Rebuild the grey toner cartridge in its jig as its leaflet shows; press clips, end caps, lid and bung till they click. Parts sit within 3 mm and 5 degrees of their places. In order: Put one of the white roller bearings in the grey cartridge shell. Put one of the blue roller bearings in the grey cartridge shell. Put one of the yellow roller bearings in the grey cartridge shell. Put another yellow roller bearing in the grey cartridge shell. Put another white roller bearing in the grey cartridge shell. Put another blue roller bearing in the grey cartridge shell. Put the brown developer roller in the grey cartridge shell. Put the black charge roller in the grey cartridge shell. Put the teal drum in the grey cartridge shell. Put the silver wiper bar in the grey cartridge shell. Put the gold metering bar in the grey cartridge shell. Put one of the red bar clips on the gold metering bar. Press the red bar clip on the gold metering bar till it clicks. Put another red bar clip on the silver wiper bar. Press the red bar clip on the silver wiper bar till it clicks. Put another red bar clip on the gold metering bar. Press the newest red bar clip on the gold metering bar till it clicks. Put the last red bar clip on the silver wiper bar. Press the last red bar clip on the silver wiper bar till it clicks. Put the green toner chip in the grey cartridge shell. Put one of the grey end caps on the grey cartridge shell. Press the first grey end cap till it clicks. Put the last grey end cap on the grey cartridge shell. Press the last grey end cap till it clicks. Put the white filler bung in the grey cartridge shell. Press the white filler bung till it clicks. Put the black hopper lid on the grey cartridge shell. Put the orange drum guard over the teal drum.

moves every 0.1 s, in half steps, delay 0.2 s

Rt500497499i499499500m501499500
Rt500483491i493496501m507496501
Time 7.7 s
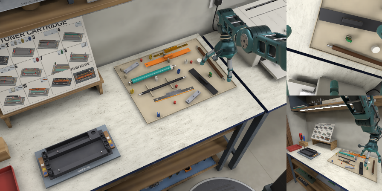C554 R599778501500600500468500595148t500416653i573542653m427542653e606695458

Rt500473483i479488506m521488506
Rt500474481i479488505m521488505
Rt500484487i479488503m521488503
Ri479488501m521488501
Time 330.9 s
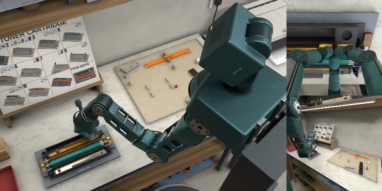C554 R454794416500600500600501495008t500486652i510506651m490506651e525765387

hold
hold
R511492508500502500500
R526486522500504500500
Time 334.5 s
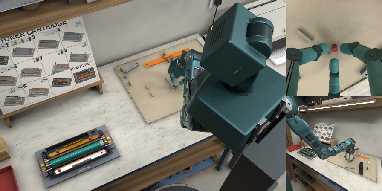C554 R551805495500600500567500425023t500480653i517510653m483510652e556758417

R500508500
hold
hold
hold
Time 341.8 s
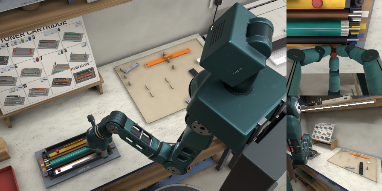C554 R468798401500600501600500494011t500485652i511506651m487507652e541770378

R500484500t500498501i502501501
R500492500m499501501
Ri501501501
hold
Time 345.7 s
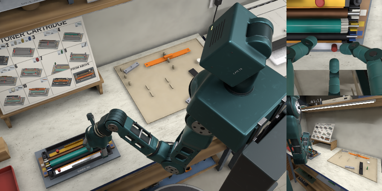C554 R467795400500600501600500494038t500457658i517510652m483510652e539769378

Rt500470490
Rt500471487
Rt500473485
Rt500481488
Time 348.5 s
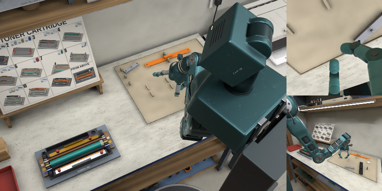C554 R550791478500600500581500441093t500379628i518511652m481511652e556763408

R589498585501528498500
R589498585501528498500
R591500586501530498500
R589506582503530500500
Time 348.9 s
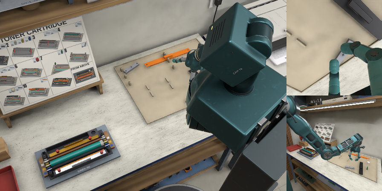C554 R570791495500600499567499425093t500379628i518511652m481511652e564755421

R586516579503528500500
R569524562501522498500
R543530539501516498500
R519526519503510500500
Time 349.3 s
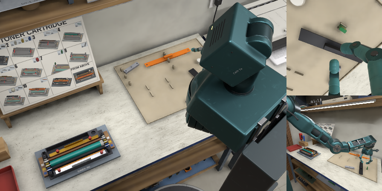C554 R589793512499600499550499413093t500379628i518511652m481511652e574742434

R504514508
hold
hold
hold
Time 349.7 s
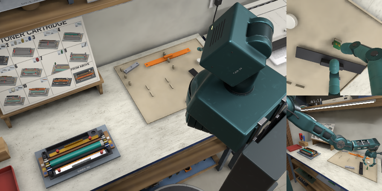C554 R594797515499600499544500410093t500379628i518511652m481511652e578734439

hold
R500510500
R500520500501498498500
R500526500
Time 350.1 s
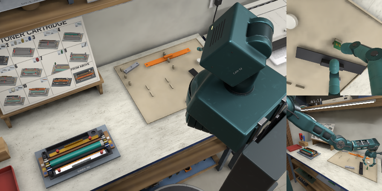C554 R594797515500600500544500410093t500379628i518511652m481511652e577735438

R498526499
R500520500
R500514500
hold
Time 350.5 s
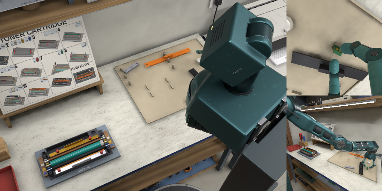C554 R594803515500600500545500411093t500379628i518511652m481511652e577734439

hold
hold
Rt500499499i492495500m508495500
hold
hold
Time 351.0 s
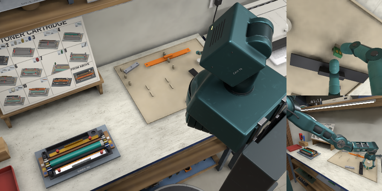C554 R594804515500600500545500411093t500379628i518511652m481511652e578734439

hold
hold
Rm501499500
Rm502499499
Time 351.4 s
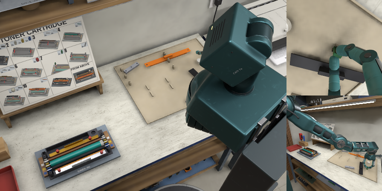C554 R594804515500600500545500411082t500378627i511506652m488507653e578734439

Ri499499500m503498499
hold
Ri498499500m503498499
Ri497498500
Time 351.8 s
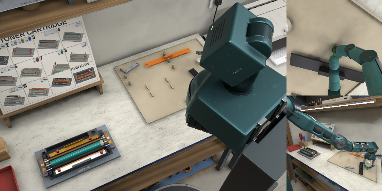C554 R594804515500600500545500411082t500378627i511506652m489506652e578734439

hold
hold
R500490500i497498498m502499499e500490500
R500474500e500472500
R500458500e498462499
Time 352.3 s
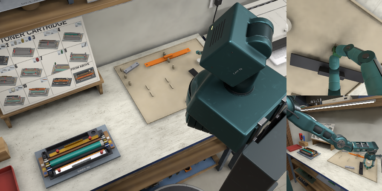C554 R594804515500600500545500411081t500378627i510506654m490506653e578734439

R498450499e498462499
R498452499e498462499
R500460500e500460500
R500474500e500458503
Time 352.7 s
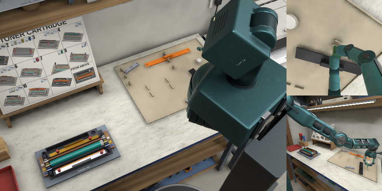C554 R594796515500600500545500411081t500378627i510506653m489506653e577727439

Re500474503
hold
hold
hold
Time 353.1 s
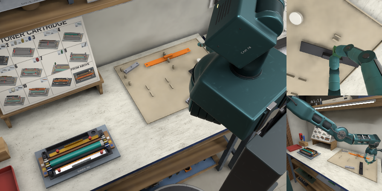C554 R594790515500600500545500411081t500378627i510506653m489506653e578719439

hold
R494482495500490500500
R484466491500476500500
R466454483500460500500
